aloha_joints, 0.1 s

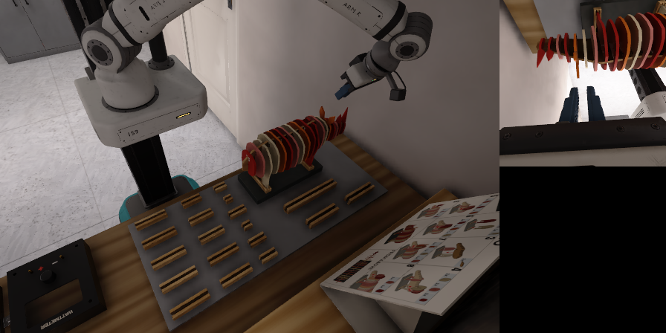R joints -43 52 63 20 88 39, 449 475 1068, -50 0 -87, -1 -100 0, 12. Torso joints 591. Base. Camera 853 -107 1495, -55 38 -74, 55 84 3
[-0.758, 0.901, 1.096, 0.354, 1.541, 0.689, 0.11, 0.591, 0.000, 0.000, 0.000]

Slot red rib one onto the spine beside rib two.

done
